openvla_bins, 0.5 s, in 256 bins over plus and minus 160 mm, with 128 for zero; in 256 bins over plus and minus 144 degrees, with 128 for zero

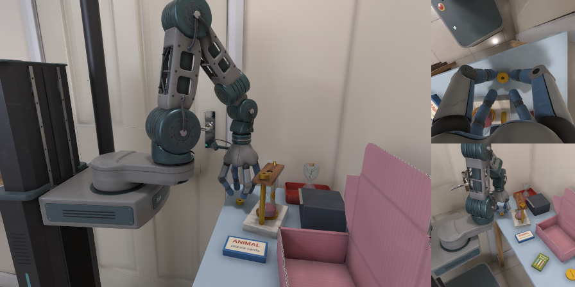R 80 151 816, 0 97 26, 97 -6 23, 42, tips 0 -31 158, 30 0 157, 0 30 158, -31 0 157. Base. Camera 406, 0 -97 -26

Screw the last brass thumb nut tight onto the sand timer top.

128 135 129 128 128 128 67 128 128 128 128 128 128 128 128 128 128 128 128 128 128 128
